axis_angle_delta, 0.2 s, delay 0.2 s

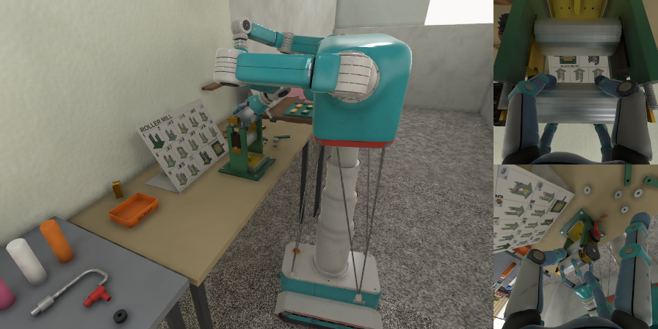R 470 -189 368, 0 33 -94, -97 22 7, 41, tips 0 -27 123, 92 0 112, 0 27 123, -96 0 109. L 419 -39 240, 75 -17 -64, -29 79 -54, 73, tips 0 45 123, 45 0 123, 0 -42 123, -43 0 123. Base. Camera 98 994 619, 26 -83 -49, -96 -26 -6

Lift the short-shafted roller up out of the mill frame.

right position: -0.1 0.0 0.0; gripper: 4.1; thumb: 0.0 0.0 0.0; index: 0.4 0.0 -0.4; middle: 0.0 0.0 0.0; ring: -0.1 0.0 0.0
left position: -0.4 -0.1 2.9; rotation: 0.00 1.00 -0.02 2.7; gripper: 5.8; thumb: 0.0 -2.1 -0.5; index: -3.6 -0.1 -1.1; middle: 0.4 3.3 -1.1; ring: 3.3 0.0 -1.1
